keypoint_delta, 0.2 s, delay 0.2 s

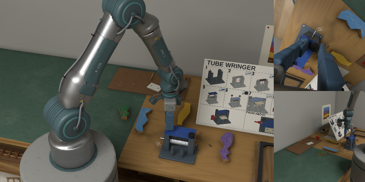R 98 1115 1214, 0 100 0, 1 0 100, 33. Base. Camera 1238, -2 62 79, 100 3 0

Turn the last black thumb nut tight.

R489500494542500521457500479
